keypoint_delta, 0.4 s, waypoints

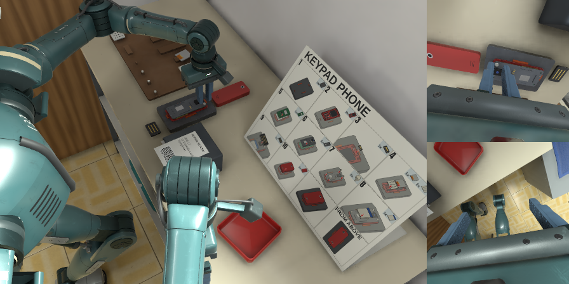R -27 622 247, 0 100 0, 21 0 -98, 110. L -22 781 741, -1 100 0, -88 0 -48, 15. Base. Camera 841, 0 80 60, 100 0 0

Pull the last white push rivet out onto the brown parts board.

R500500500 L501523500501500498501500499
